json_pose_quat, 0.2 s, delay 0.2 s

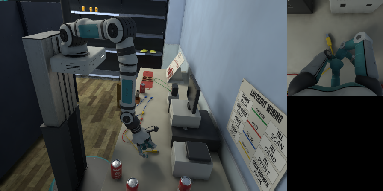R 512 -213 38, 49 0 -87, -71 -58 -39, 41, tips 0 22 114, 19 -10 106, 23 31 146, 15 -19 81, -36 -12 147. Base. Camera 507 -940 760, -5 88 -46, 99 9 5
{"arm": {"position": [0.512, -0.213, 0.038], "rotation": [0.113, -0.860, 0.444, -0.225], "gripper": 0.041, "thumb": [0.000, 0.022, 0.114], "index": [0.019, -0.010, 0.106], "middle": [0.023, 0.031, 0.146], "ring": [0.015, -0.019, 0.081], "little": [-0.036, -0.012, 0.147]}, "base": [0.000, 0.000, 0.000]}

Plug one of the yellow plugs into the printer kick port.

{"arm": {"position": [0.509, -0.208, 0.034], "rotation": [0.152, -0.888, 0.363, -0.240], "thumb": [0.000, 0.025, 0.109], "index": [0.019, -0.010, 0.105], "ring": [0.012, -0.017, 0.093], "little": [-0.036, -0.012, 0.146]}}
